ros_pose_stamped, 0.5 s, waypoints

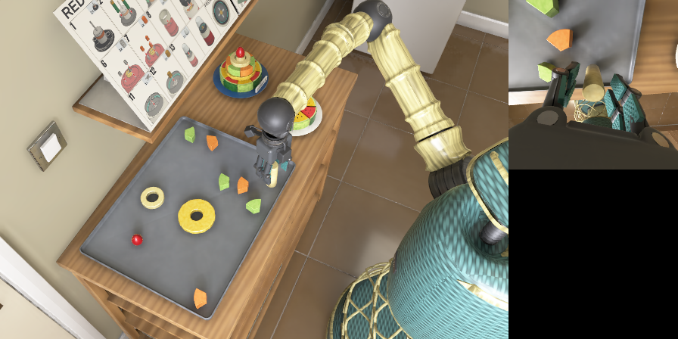R 581 -139 943, -1 -1 -100, -57 -82 1, 55. Camera 481 570 2036, 11 -53 -84, -97 -22 1
pose: {position: {x: 0.5808, y: -0.1393, z: 0.9433}, orientation: {x: 0.955, y: -0.296, z: -0.001, w: 0.007}}
gripper: {position: 0.0553}

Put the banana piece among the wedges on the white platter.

pose: {position: {x: 0.5807, y: -0.1391, z: 0.9437}, orientation: {x: 0.955, y: -0.296, z: 0.000, w: 0.007}}
gripper: {position: 0.0253}
